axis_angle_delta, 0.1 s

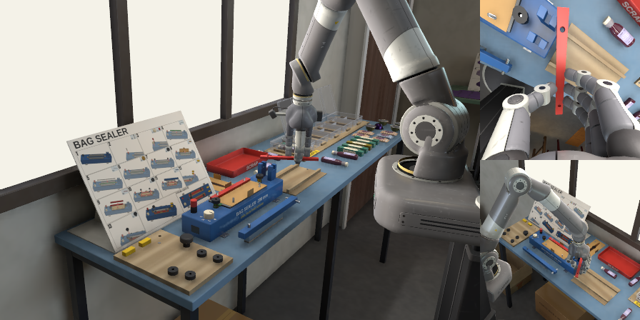R 408 -355 118, 2 -7 -100, 21 -98 7, 10, tips 0 -18 175, 30 16 178, 0 16 178, -30 17 177. Base. Camera 196 1032 595, 27 -90 -34, -96 -29 3

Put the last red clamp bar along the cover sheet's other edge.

position: 1.1 5.6 1.0; rotation: 0.01 0.03 1.00 16.0; gripper: 0.0; thumb: 0.0 1.8 -0.8; index: 0.0 -1.0 -0.3; middle: 0.0 -1.1 -0.4; ring: 0.0 -0.9 -0.3
base: 0.0 0.0 0.0
